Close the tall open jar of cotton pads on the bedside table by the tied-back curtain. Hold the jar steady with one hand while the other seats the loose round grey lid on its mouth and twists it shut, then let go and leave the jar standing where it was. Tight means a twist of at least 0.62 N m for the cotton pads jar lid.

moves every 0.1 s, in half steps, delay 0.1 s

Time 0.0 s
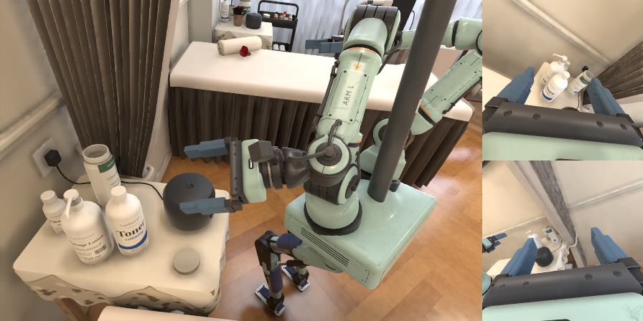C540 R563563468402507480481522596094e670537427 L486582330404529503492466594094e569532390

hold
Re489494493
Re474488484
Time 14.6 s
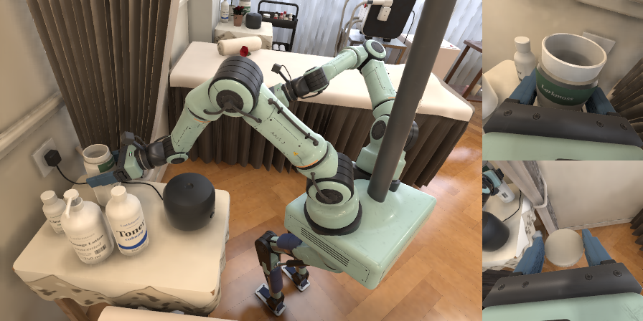C540 R519616452418557503504500600065e625576498 L413634381406528480480500598073e506557370

L500500500500500500490e494506476
Le491510465
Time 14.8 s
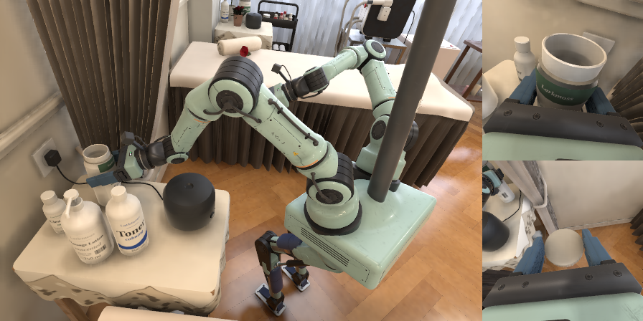C540 R519616452418557503503500600065e625576498 L413634381406528480480500598073e505557369

Le490514457
Le490516455
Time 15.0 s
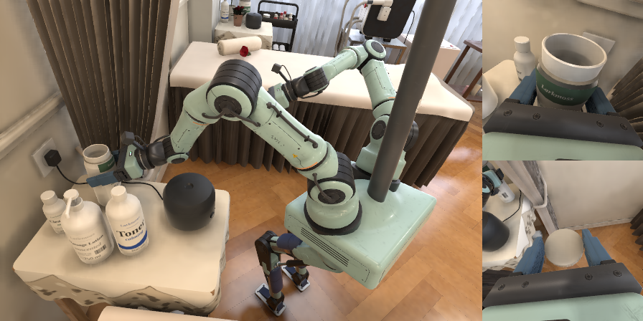C540 R519616452418557503503500600065e625576498 L413634381406528480479500598073e504558365

Le489518453
Le489520451
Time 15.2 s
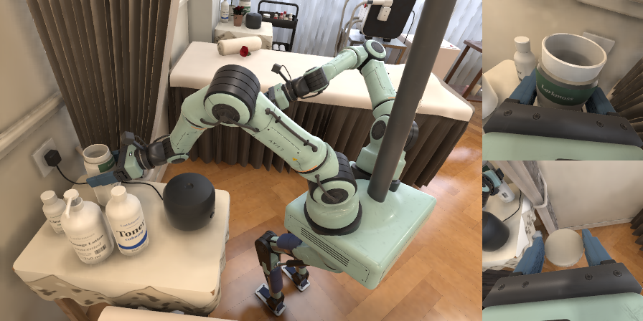C540 R519616452418557503503500600065e625576498 L413634381406528480479500598073e504559362

Le487524449
Le487528447
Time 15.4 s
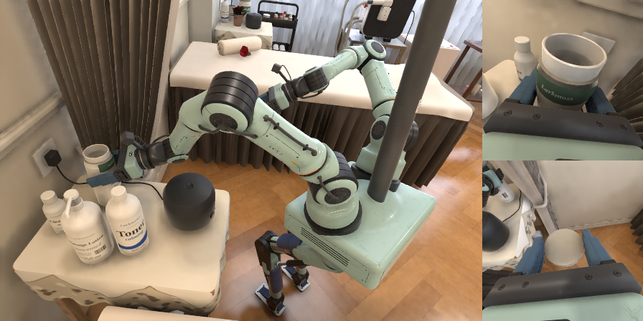C540 R519616452418557503503500600065e625576498 L413634381406528480479500598073e503560360

Le487532445
L500500500e488538443
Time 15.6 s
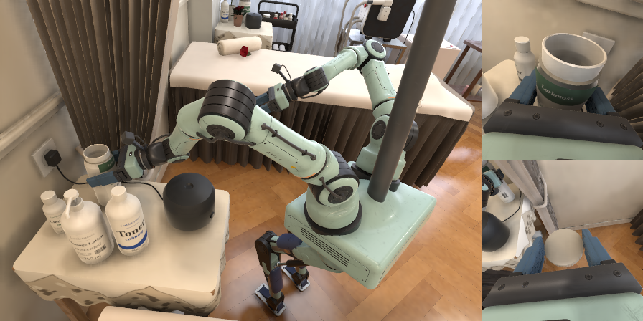C540 R519616452418557503503500600065e625576498 L413634381406528480479500598073e502563353

Le488542441
Le488550439
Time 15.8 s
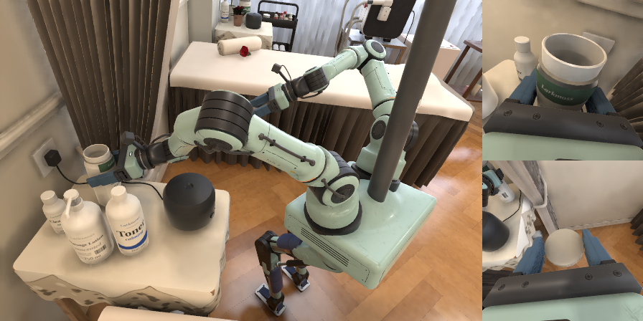C540 R519616452418557503503500600065e625576498 L413634381406528480479500598073e501566349

Le486556437
Le488564437
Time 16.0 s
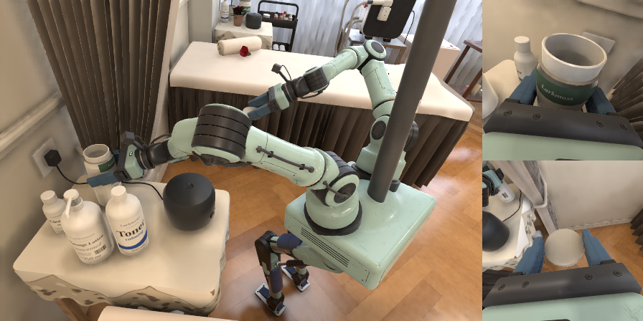C540 R519616452418557503503500600065e625576498 L413634381406528480479500598073e500571344

Le488570437
Le490578439
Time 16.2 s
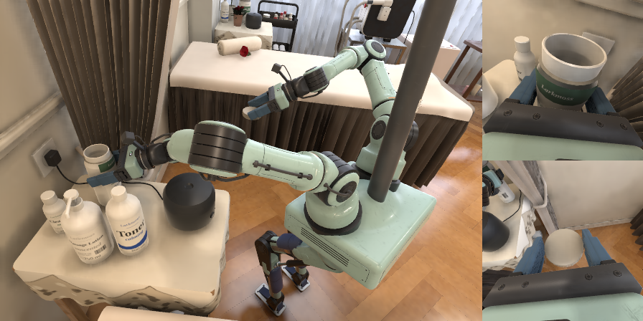C540 R519616452418557503503500600065e625576498 L413634382406528480479500598073e499576339

Le490586443
Le493592446
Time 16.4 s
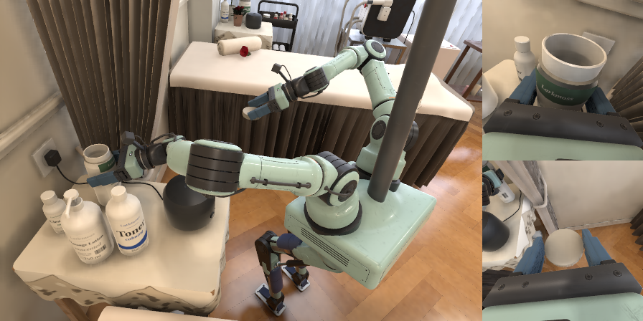C540 R519616452418557503503500600065e625576498 L413634381406528480480500598073e498582334

Le495598452
Le498602458
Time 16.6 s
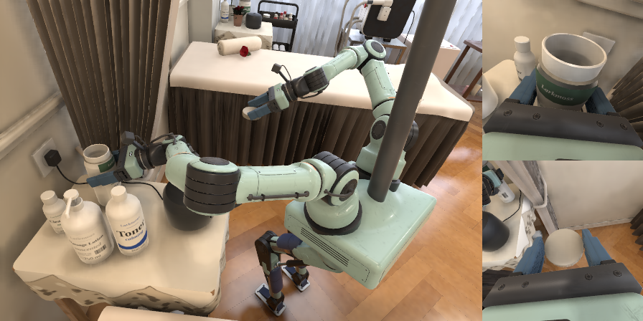C540 R519616452418557503503500600065e625576498 L413634381406528480479500598073e498590330

L500498500e501598466
L500486500
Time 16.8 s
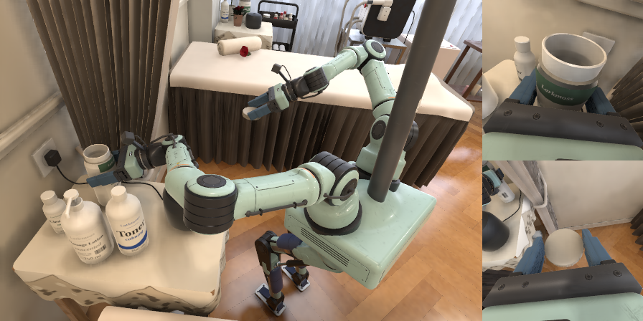C540 R519616452418557503503500600065e625576498 L413634381406528480480500598073e498598327

L500466500e505496491
L502440502500504502500e512436499
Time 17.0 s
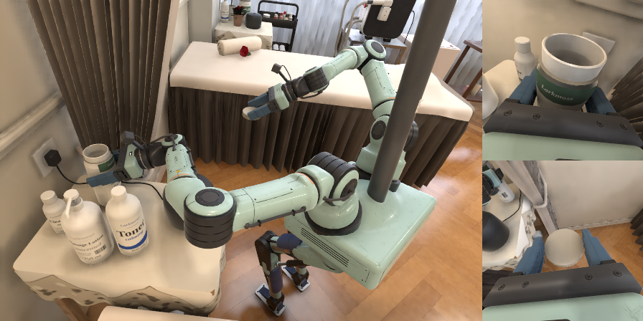C540 R519616452418557503503500600065e625576498 L413632381406528480479500598073e498601326

L506418501500508500500e520416496
L516414502500518500500e536420474
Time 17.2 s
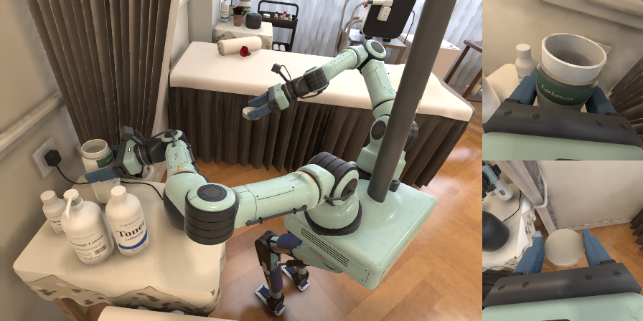C540 R519616452418557503504500600065e625576498 L413626381406527482481500598073e499594326

L528424503500532500500e553438449
L539448506500544500500e566458429
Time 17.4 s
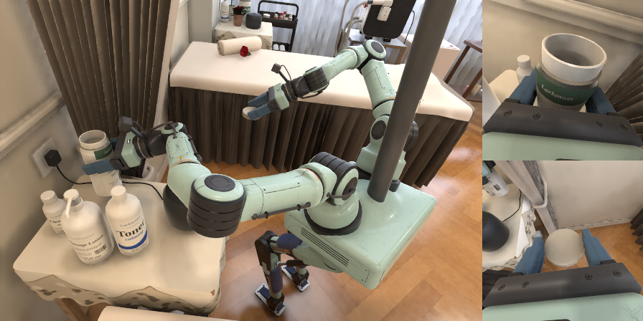C540 R519616452418557503503500600065e625576498 L415619382405528488487500599073e503588322

L545472510500550500500e569490419
L550490513500552500500e567510421
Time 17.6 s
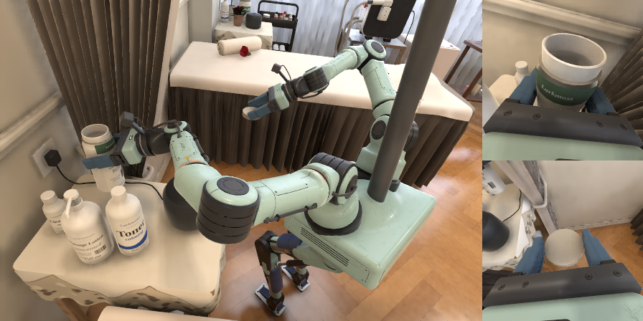C540 R519616452418557503503500600065e625576498 L418616382404528501501500600073e508586316

L554502517500552500500
L558508521500552500500
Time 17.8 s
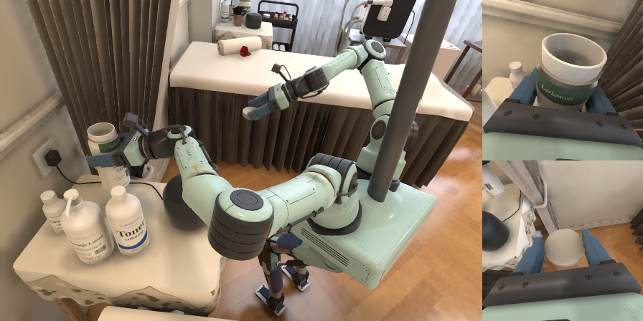C540 R519616452418557503503500600065e625576498 L422616383405528515515500599073e514587310

L563510524500552502500e563526440
L567510530502552500500e557530448
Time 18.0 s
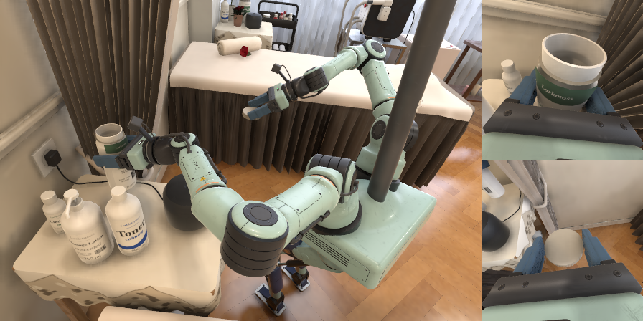C540 R519616452418557503503500600065e625576498 L427617385408528528529501596073e519588305

L572510535502552500500e552542453
L579506547502552500500e545536462
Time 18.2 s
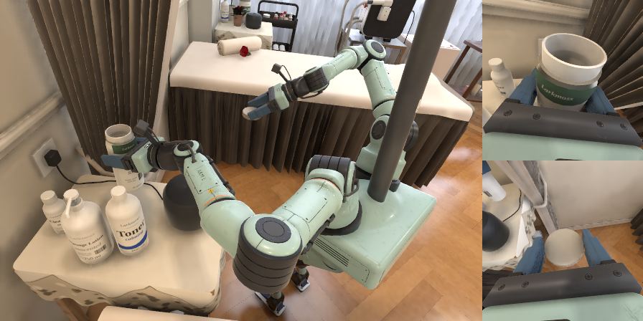C540 R519616452418557503503500600065e625576498 L433618388413528541543500590073e523591301

L586504556500552500500e537534468
L595500569500552500500e526530477
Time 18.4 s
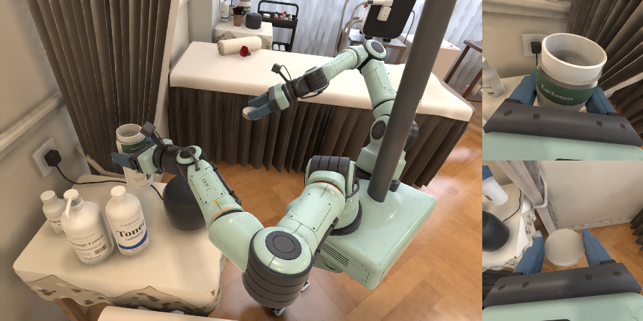C540 R519616452418557503503500600065e625576498 L439618392420528553555500583073e527594298

L602498579500552500500e515520489
L609498590500552500500e502510498
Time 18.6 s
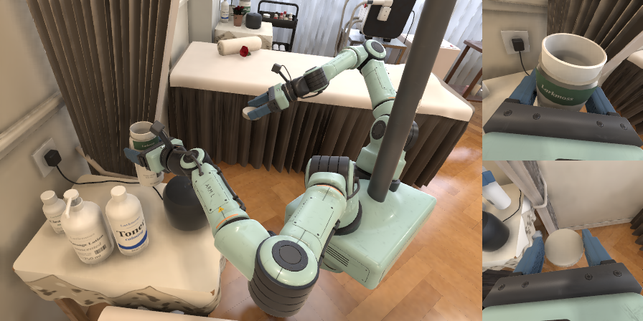C540 R519616452418557503504500600065e625576498 L447618398429528564567500574073e528597297

L612502600500552500500e489494507
L613506610502550500500e472486519
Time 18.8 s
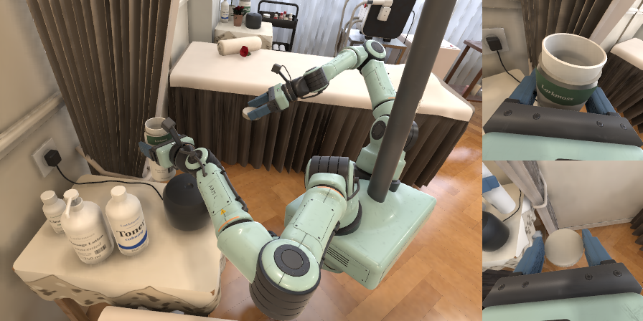C540 R519616452418557503503500600065e625576498 L456618406438528574577500564073e528597297

L611514614500548500500e457490528
L606526616500546500500e440508540
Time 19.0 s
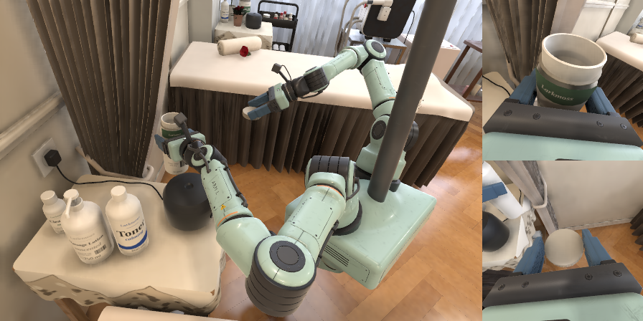C540 R519616452418557503504500600065e625576498 L463618413446528580583500556073e527596298

L602534617500544500500e428526547
L596546615500542500500
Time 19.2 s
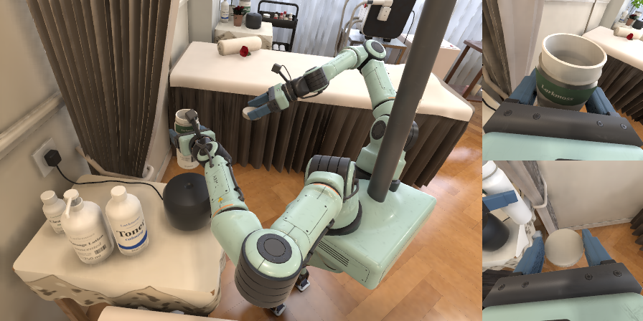C540 R519616452418557503504500600065e625576498 L473621425460528587591500542073e519598302

L590554616500538500500
L585564612500536500500
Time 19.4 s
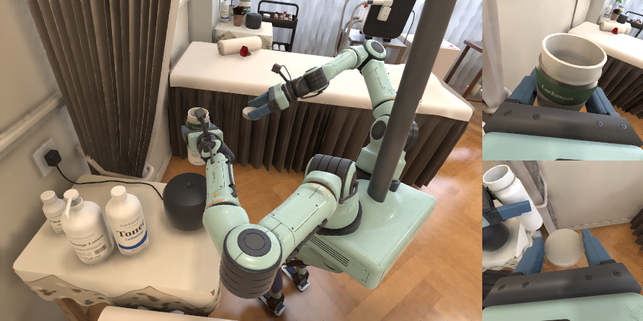C540 R519616452418557503504500600065e625576498 L481625434470527591595500532073e513602307

L581570609500534500500e424582584
L576572599500532500500e436586583
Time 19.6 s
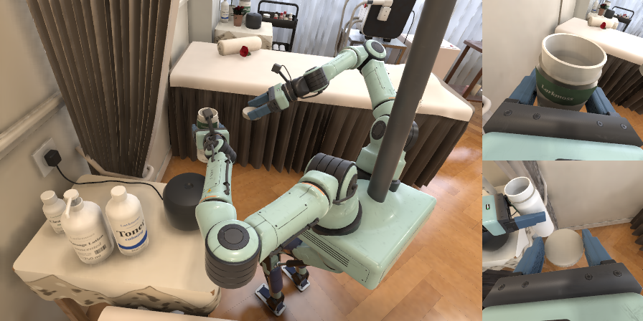C540 R519616452418557503504500600065e625576498 L487631443478527594597500522073e506609314

L571570588500528500500e449582577
L559560571498522500500e462564564
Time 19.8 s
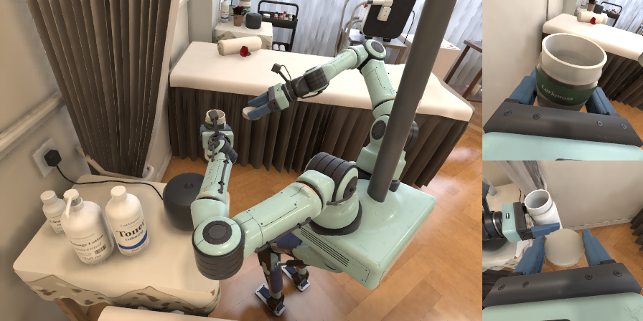C540 R519616452418557503504500600065e625576498 L493637451487527595599500514073e501616320

L547548554498518500500
L532532535
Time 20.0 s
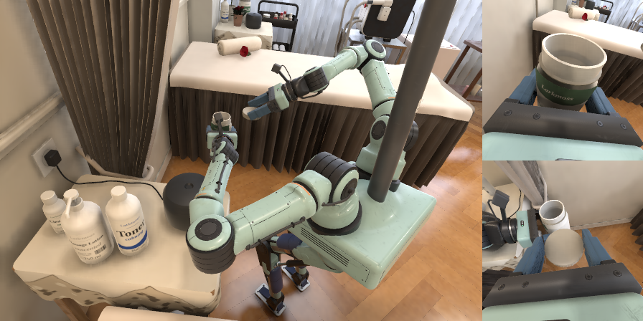C540 R519616452418557503504500600065e625576498 L497641456492527596600500508073e498620325

hold
hold
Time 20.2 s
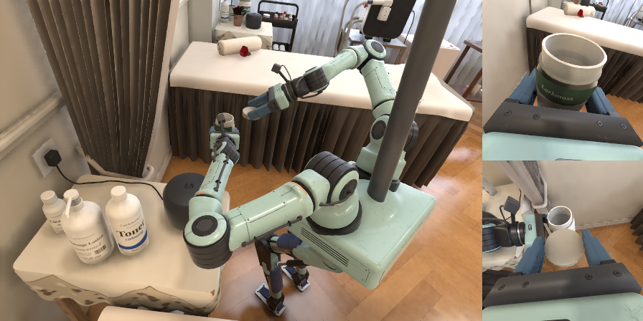C540 R519616452418557503504500600065e625576498 L499643459494528596600500506073e497622328

hold
L500500500
hold
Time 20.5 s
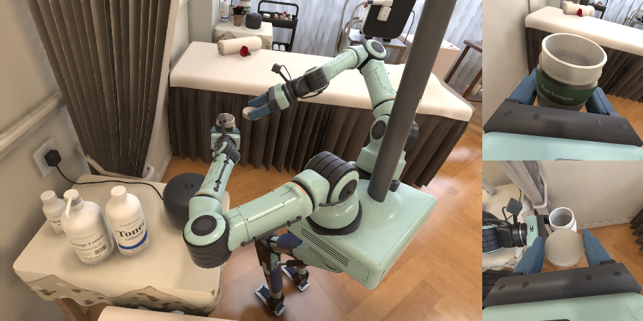C540 R519616452418557503504500600065e625576498 L499643459494528596600500506073e497622328

R492500501
R472502501
R446506501
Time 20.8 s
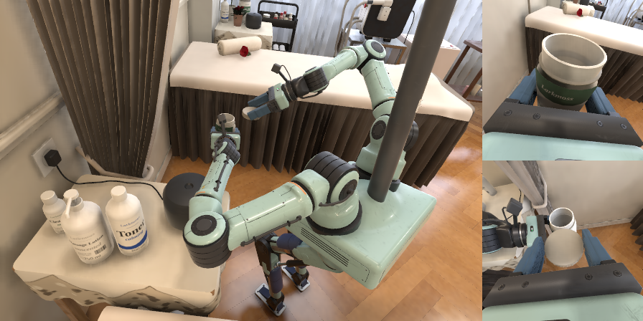C540 R518616452418557503504500600065e624576498 L499643459494528596600500506073e497622328

R424508501e429522497
R412510502e419528496
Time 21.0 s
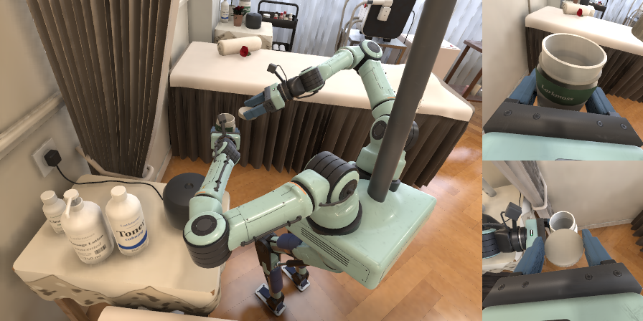C540 R513617452418557503503500600065e618577498 L499643459494528596600500506073e497622328

R412512502
R422514503
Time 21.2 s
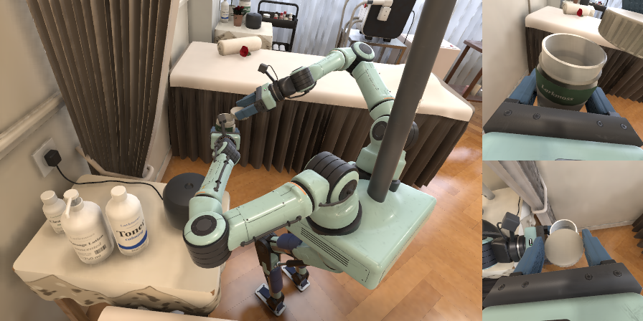C540 R507617452418557503503500600065e615578497 L499643459494528596600500506073e497622328

R440518502
R462518502
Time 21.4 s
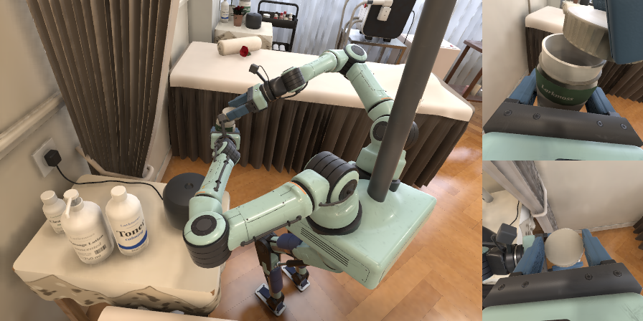C540 R499619452418558503503500600065e607581496 L499643459494528596600500506073e497622328

hold
R492506501
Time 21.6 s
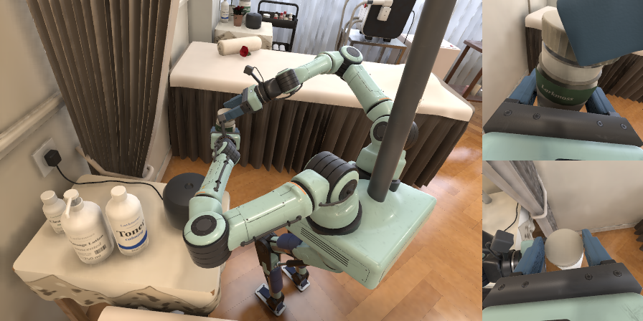C540 R497620452418557503503500600065e605583496 L499643459494528596600500506073e497622328

hold
hold
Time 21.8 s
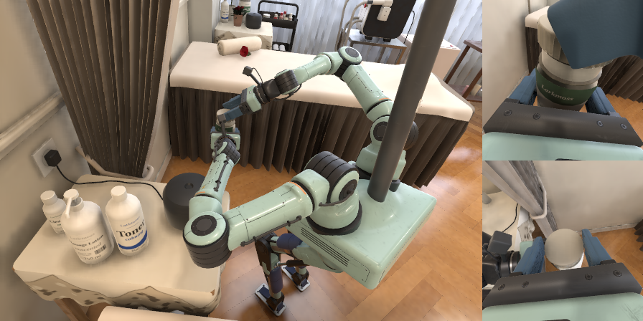C540 R497620452418557503504500600065e605583496 L499643459494528596600500506073e497622328

hold
hold
